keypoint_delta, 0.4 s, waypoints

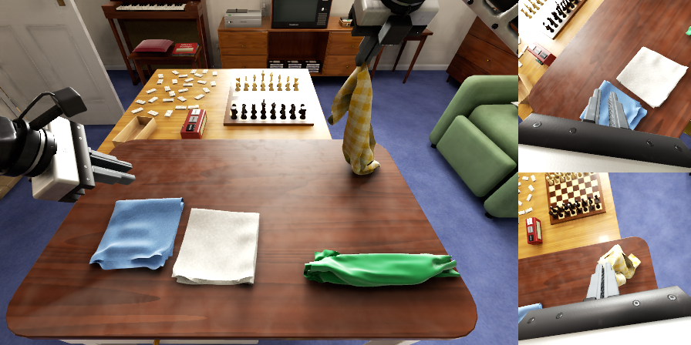R 203 173 479, -2 88 48, 100 0 3, 2. L -236 296 287, 38 79 48, 42 31 -85, 15. Base. Head 0 46. Camera 1276, 0 72 70, 100 0 0

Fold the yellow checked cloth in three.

R488431474489494507498494509 L510500503546462513539467512 B500500500
